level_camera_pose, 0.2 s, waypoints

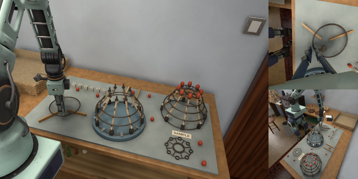R -294 619 675, 0 100 0, -16 0 99, 14. Base. Camera 686, 5 57 82, 100 -8 0
R427655419500600500484500599014 B500500500

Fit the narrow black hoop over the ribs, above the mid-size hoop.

R427656419
